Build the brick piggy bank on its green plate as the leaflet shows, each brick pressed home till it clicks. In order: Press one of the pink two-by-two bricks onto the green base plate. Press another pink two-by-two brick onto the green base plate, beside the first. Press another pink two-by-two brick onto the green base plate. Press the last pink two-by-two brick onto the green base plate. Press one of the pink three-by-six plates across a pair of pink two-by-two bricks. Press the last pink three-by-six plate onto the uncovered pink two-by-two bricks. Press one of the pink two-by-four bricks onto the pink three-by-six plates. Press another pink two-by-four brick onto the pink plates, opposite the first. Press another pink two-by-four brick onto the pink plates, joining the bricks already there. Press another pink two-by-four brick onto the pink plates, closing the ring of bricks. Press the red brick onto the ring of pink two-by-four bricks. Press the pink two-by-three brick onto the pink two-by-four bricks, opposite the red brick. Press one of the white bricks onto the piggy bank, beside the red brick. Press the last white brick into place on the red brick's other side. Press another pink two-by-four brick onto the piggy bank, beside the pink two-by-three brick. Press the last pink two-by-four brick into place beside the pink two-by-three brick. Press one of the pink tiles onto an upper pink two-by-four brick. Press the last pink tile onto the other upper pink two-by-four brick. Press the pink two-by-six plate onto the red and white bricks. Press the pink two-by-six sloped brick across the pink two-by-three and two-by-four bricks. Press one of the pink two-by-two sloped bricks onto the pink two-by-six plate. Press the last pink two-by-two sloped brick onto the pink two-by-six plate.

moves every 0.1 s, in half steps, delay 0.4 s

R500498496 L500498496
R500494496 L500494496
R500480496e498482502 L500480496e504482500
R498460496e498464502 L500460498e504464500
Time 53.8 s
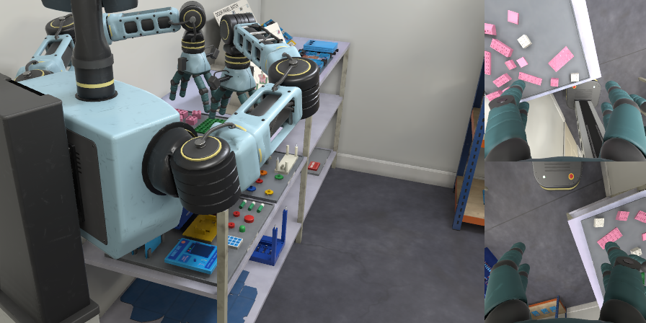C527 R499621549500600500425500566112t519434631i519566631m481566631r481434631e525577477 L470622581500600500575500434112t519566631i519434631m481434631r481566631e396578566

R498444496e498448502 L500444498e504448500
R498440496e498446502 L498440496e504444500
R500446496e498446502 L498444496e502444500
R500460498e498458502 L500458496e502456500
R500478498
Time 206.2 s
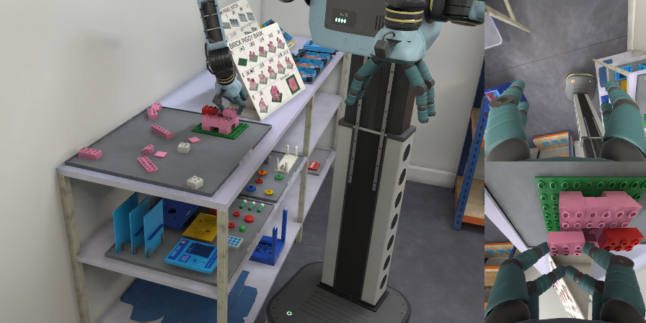C527 R496658665518586547408498539041t519473631i519530631m481506624r481495625e475537656 L566579466500600500419500558112t519566631i519434631m481434631r481566631e639535487

R501522502498500494500i498460482
Rt500526491i500461484
R501518502497500497500
hold
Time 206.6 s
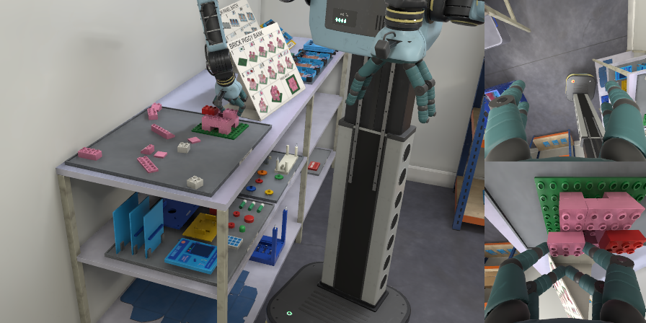C527 R496659665518586547408499539041t519473631i519530631m481506624r481495625e475538656 L566579466500600500419500558112t519566631i519434631m481434631r481566631e639535487

R499514503499500498500
hold
R501510502t500513497i500478495m500494497r500506497
R503504501500500500500t500501500i500501500m500501500r500501500
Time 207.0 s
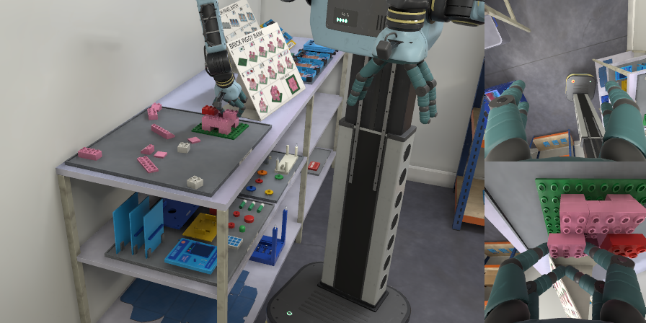C527 R496660665520586546408501539041t518474630i519530631m481506624r481495625e475539657 L567579466500600500419500558112t519566631i519434631m481434631r481566631e639535487

R503500503t500498500i500502500m500502500r500498500
Rt500496500i500503500m500504500r500496500
Rt500489500i500509500m500517503r500482503
R503498501t500487500i500511500m500523505r500476505
Rt500492501i500506500m500523505r500477505
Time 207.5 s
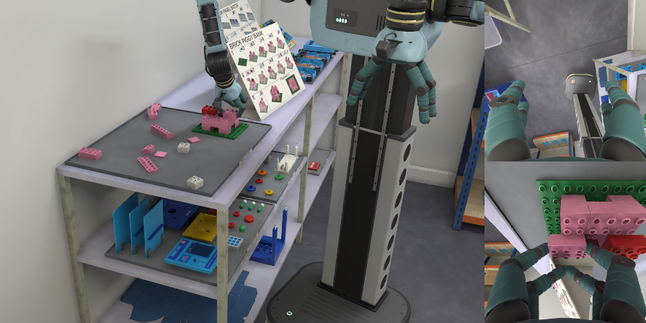C527 R496660665520587546408501539044t518473630i519532631m481507625r481494625e475539657 L566579466500600500419500558112t519566631i519434631m481434631r481566631e639535487

R503498501501500502500t500499501i500499500m500516503r500483503
R502490499i500495500m500510502
R502474499i500496500r500494501
R492460490500498500500
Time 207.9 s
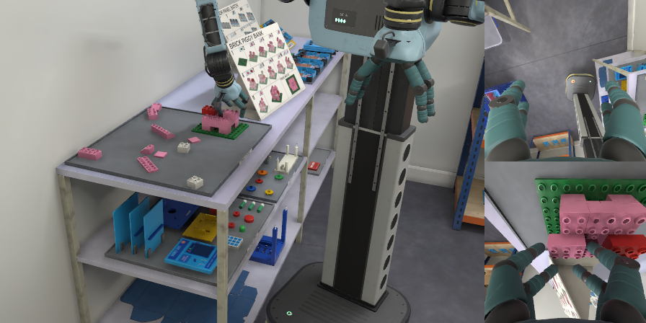C527 R496660665520586546408501539063t518461630i519541631m481523628r481477629e475539657 L566579466500600500419500558112t519566631i519434631m481434631r481566631e639535487

R479448476500496500500m500502500
R454456448500492500500
R428472422500488500500
R405488398500484500500
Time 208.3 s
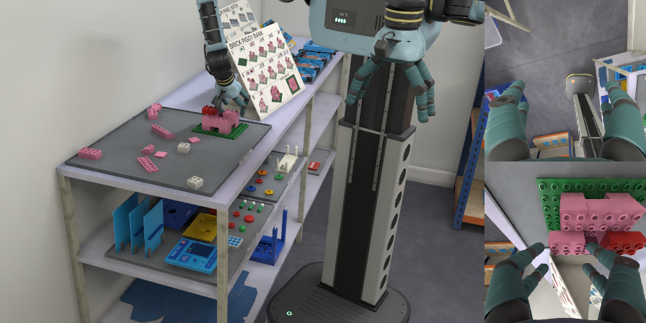C527 R496658665520586546408500539059t518462631i519538631m481535631r481465631e475537656 L566579466500600500419500558112t519566631i519434631m481434631r481566631e639535487

R388498381500480500500
R384502376501480502500
R386508377501480502500
R401526395499484503500
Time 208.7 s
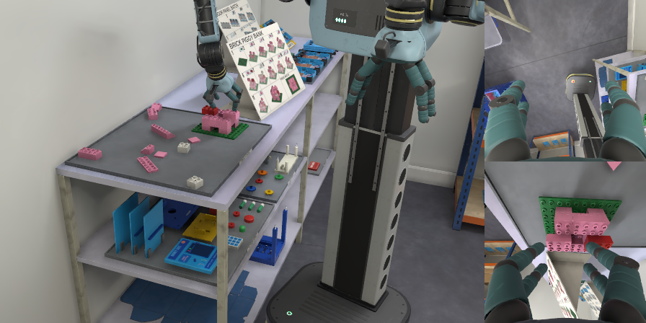C527 R487651655517587547406500534059t518463631i519537631m481537631r481464631e475531654 L566579466500600500419500558112t519566631i519434631m481434631r481566631e639535487

R425554418499488503500
R452572449501492502500
R479572471
R494552489
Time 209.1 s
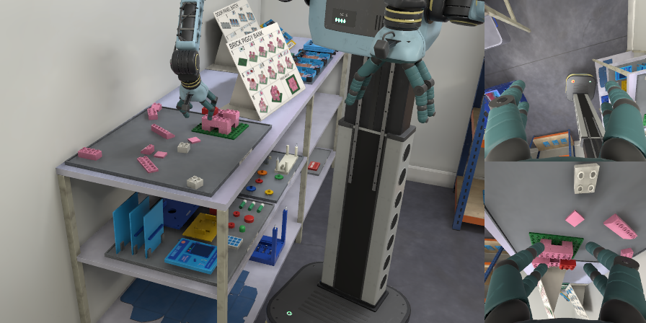C527 R467652634512586549403501522059t518463631i519537631m481537631r481464631e474545657 L566579466500600500419500558112t519566631i519434631m481434631r481566631e639535487

R501528497
hold
hold
hold
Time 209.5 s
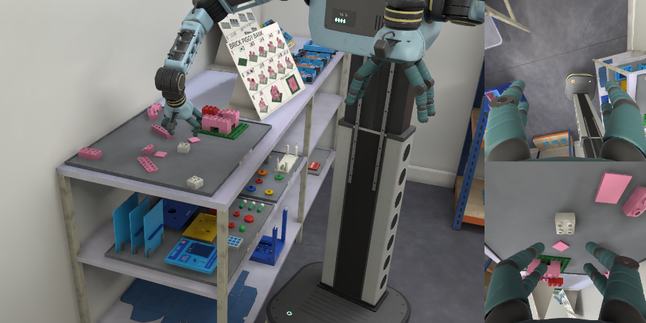C527 R458663626511586550402501519059t518463631i519537631m481537631r481464631e479572657 L566579466500600500419500558112t519566631i519434631m481434631r481566631e639535488

hold
hold
hold
R502514499498500501500t500505500i500495500m500495500r500505500
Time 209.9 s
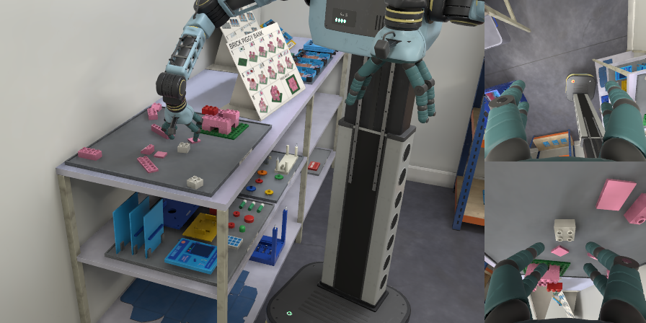C527 R458665625509586550402500518059t518463631i519537631m481537631r481464631e480576656 L566579466500600500419500558112t519566631i519434631m481434631r481566631e639535488

R502528499
R504538499i500495500m500495500r500505500
R504534499t500505500i500495500m500495500r500505500
R504522499t500503499i500495499r500505499
Rt500511498i500484497m500484497r500516497
Rt500504499i500494499m500494499r500506499
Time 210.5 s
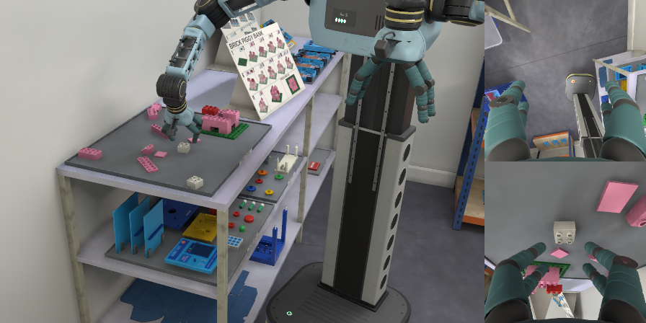C527 R458667625509587549402500518053t518466631i519535631m481534631r481466631e480577656 L566579466500600500419500558112t519566631i519434631m481434631r481566631e639535487

Rt500500501i500501500m500501500r500498500
Ri500506501r500493501
R501498502t500505501i500496501m500496501r500503501
Rt500503499i500498500m500497500r500503500
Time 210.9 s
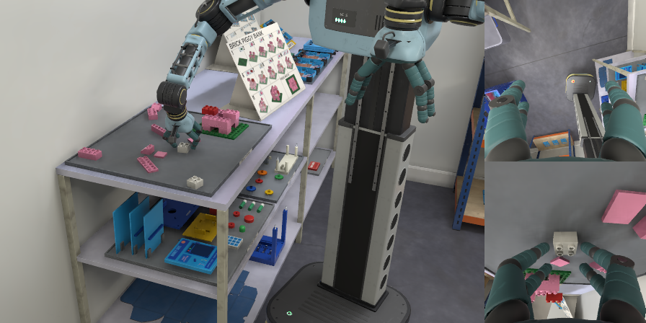C527 R458672625509587549402500518040t518471631i519528631m481528631r481473631e481581655 L566579466500600500419500558112t519566631i519434631m481434631r481566631e639535487

Rt500510497i500486497m500485497r500515497
R501498502t500506500i500496500m500496500r500504500
Rt500499501i500501501m500497501r500503501
Rm500499502r500501502
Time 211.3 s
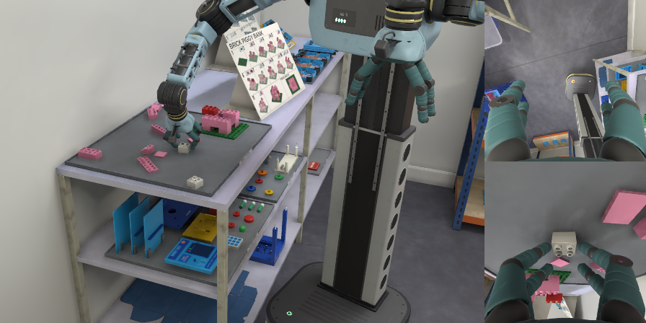C527 R458672625509587549402500518038t518473631i519527631m481527631r481473631e481581655 L566579466500600500419500558112t519566631i519434631m481434631r481566631e639535487

R503496503t500505498i500490497m500493498r500507498
R508478516500502500500t500516494i500476491m500479491r500521491
R516454534500506500500t500525490i500465483m500469483r500531483
R529428570500512500500t500524490i500466483
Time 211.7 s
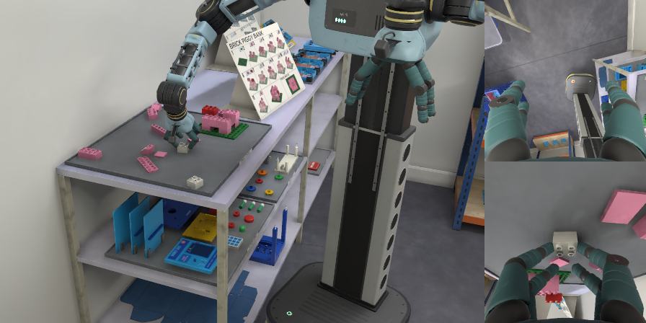C527 R458672625509587549402500518029t518478631i519523631m481518630r481482630e481581655 L566579466500600500419500558112t519566631i519434631m481434631r481566631e639535487

R544412601500516500500i500465482m500481488r500519488
R561406629499520498500m500481489r500519489e452246460
R570408645501524497500e473260429
R565430642501528497500
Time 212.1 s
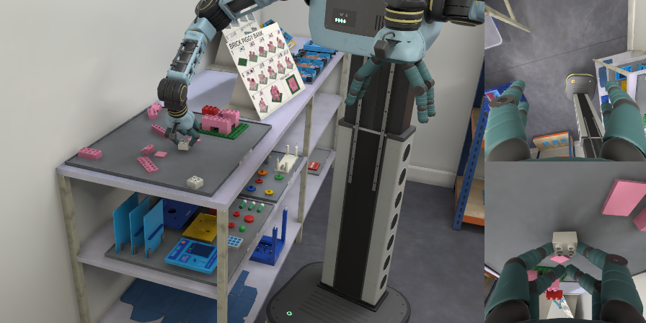C527 R459669627509587549402500519026t518479630i519521631m481506626r481494626e480577657 L566579466500600500419500558112t519566631i519434631m481434631r481566631e639535488

R555456625502526499500
R538486589502518499500
R524500557502510499500
R512508528
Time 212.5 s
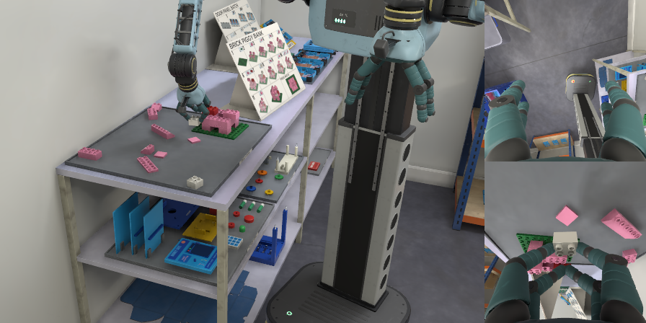C527 R467655647513587547404500527025t518480630i519521631m481505626r481495626e473539654 L566579466500600500419500558112t519566631i519434631m481434631r481566631e639536488

R506510511
R503510501
hold
hold
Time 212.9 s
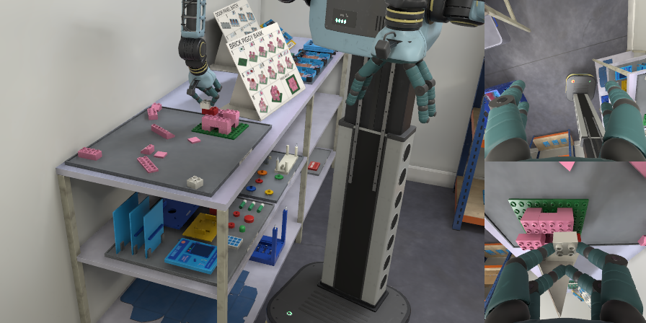C527 R475650664518587546408499539025t518480630i519521631m481505626r481495626e475527650 L566579466500600500419500558112t519566631i519434631m481434631r481566631e639536488

hold
hold
R503500501
hold
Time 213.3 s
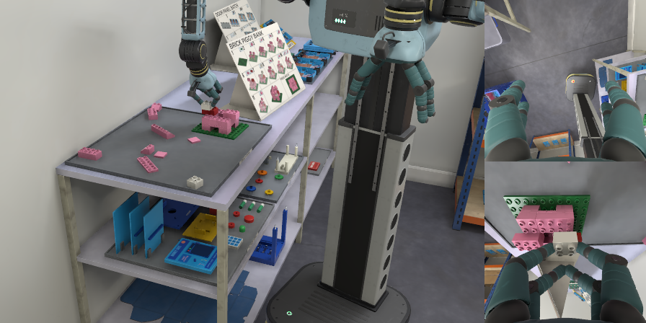C527 R475652665519587546408500539025t518480630i519521631m481505626r481495626e474529651 L566579466500600500419500558112t519566631i519434631m481434631r481566631e639536488

hold
R503498501
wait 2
R504500499499502503500
R504502499498502505500
R504504499
R502508499
